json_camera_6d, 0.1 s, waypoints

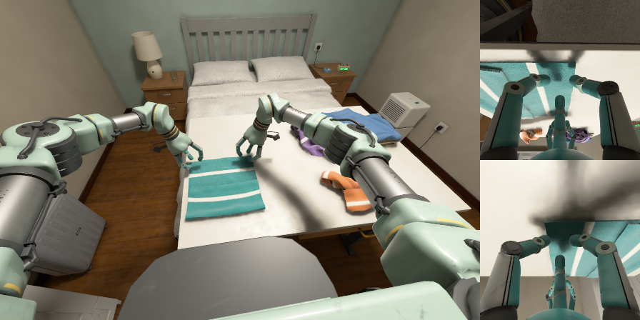R 29 -25 768, -31 67 68, -35 58 -73, 35, tips 0 -26 147, 22 13 146, -22 13 146. L -195 2 744, 31 60 74, -59 -48 64, 36, tips 0 26 147, 23 -13 147, -23 -13 147. Base. Head -8 48. Camera 1430, 0 -67 -75
{"right": {"position": [0.029, -0.025, 0.768], "rotation": [0.885, 0.463, -0.054, -0.350, 0.585, -0.732], "gripper": 0.035, "thumb": [0.000, -0.026, 0.147], "index": [0.022, 0.013, 0.146], "middle": [-0.022, 0.013, 0.146]}, "left": {"position": [-0.195, 0.002, 0.744], "rotation": [-0.745, 0.634, -0.209, -0.593, -0.484, 0.643], "gripper": 0.036, "thumb": [0.000, 0.026, 0.147], "index": [0.023, -0.013, 0.147], "middle": [-0.023, -0.013, 0.147]}, "base": [0.000, 0.000, 0.000], "head": [-0.141, 0.836]}

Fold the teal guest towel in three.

{"right": {"position": [0.029, -0.010, 0.784], "rotation": [0.886, 0.461, -0.054, -0.348, 0.583, -0.735], "gripper": 0.036, "thumb": [0.000, -0.026, 0.146], "index": [0.023, 0.013, 0.146], "middle": [-0.023, 0.013, 0.147]}, "left": {"position": [-0.195, 0.017, 0.760], "rotation": [-0.745, 0.634, -0.210, -0.593, -0.483, 0.644], "gripper": 0.036, "thumb": [0.000, 0.026, 0.147], "index": [0.023, -0.013, 0.147], "middle": [-0.022, -0.013, 0.147]}, "base": [0.000, 0.000, 0.000], "head": [-0.142, 0.836]}
